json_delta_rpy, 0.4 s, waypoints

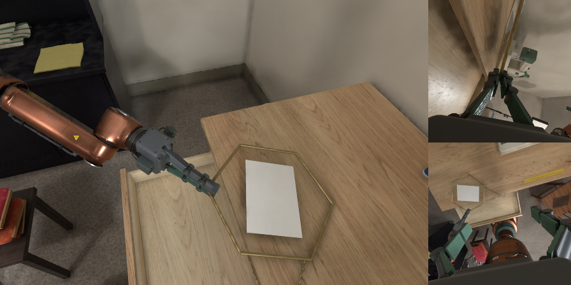R 584 -74 1291, 0 0 -100, 0 -100 0, 138. L 518 222 832, 66 -73 -20, 14 -14 98, 6. Camera 457 -33 1333, 17 59 -79, 96 -28 -1

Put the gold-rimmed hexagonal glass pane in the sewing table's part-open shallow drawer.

{"right": {"position": {"x": -0.3, "y": -0.2, "z": 0.2}}, "left": {"position": {"x": -150.9, "y": 10.7, "z": 49.2}, "rotation": {"roll": -8.8, "pitch": 7.6, "yaw": -6.7}, "grip": 0.00}}
